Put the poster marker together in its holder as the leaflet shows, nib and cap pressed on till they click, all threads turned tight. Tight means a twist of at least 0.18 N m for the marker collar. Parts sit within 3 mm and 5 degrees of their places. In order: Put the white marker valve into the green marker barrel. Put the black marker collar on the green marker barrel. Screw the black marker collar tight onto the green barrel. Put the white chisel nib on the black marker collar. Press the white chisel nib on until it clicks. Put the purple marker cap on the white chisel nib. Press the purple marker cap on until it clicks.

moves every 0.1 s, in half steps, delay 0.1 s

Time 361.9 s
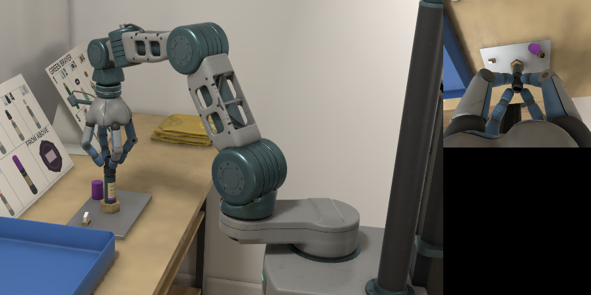C521 R439652625500600500577499564028t500477657i523500658m500524657r477500657e492571578

R500500500500382500500e502498501
R500500500500382500500
R500500500498384499500
R502500501498384499500
R502500501498382499500
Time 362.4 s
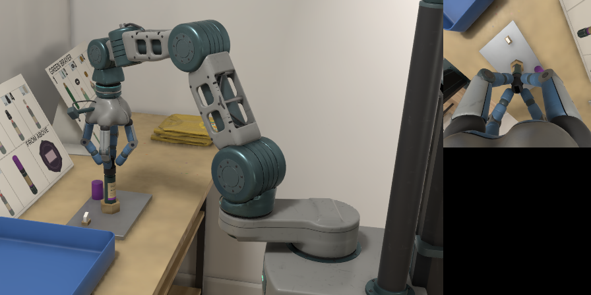C521 R439652625500600500482500598028t500477657i523500658m500524657r477500657e492570579

R500498500500382500500
R498500499500382500500
R500500500500382500500
R500500500498384499500e502498504
R500500500498384499500
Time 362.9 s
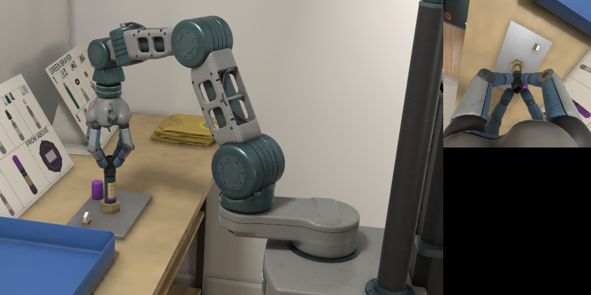C521 R439652625500600501409500542028t500477657i523500658m500524657r477500657e494569581

R500500500500382500500
R502500501500382500500
R500500500500382500500
R498500499500382500500
R500500500500384500500
